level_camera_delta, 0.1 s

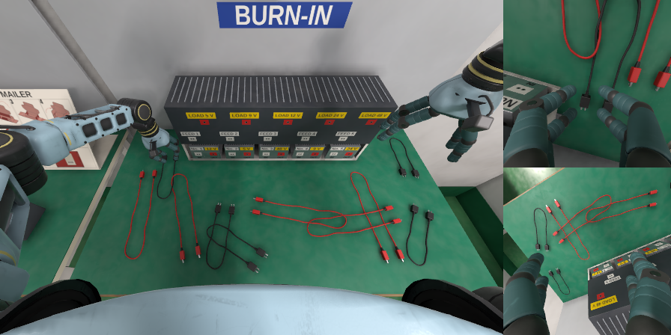R 349 302 268, 0 100 0, -91 0 42, 112, tips 19 -66 131, 19 66 131, -19 66 131, -19 -66 131. L -318 590 443, 9 100 2, -96 9 -27, 28, tips 19 22 131, 19 -22 131, -19 -22 131, -19 22 131. Base. Head 0 57. Camera 651, 0 84 55, 100 0 0

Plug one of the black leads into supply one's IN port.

R500500500t500500500i500500500m500500500r500500500 L501515504500502500501t500500500i500499500m500499500r500501500 B500500500
